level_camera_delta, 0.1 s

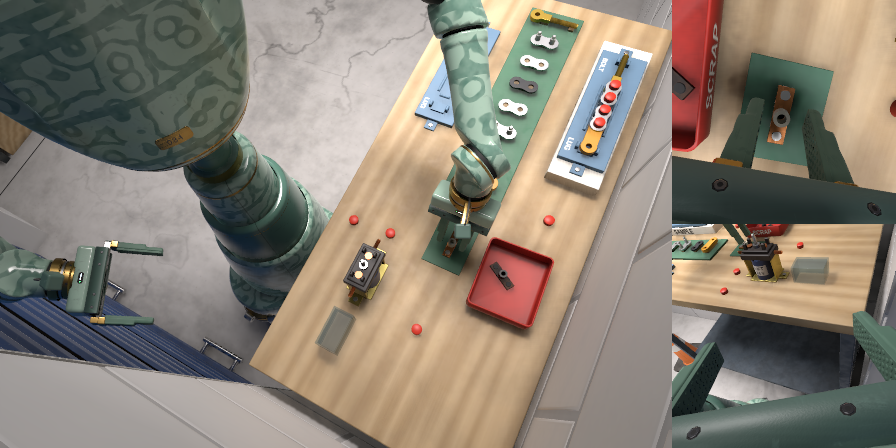R -433 746 196, 91 42 0, -1 3 -100, 110. L 96 880 300, -15 95 -28, -88 0 48, 34. Base. Camera 925, -14 92 36, 99 15 0

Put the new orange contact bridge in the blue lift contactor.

R500500500 L500518500500500500500 B500500500
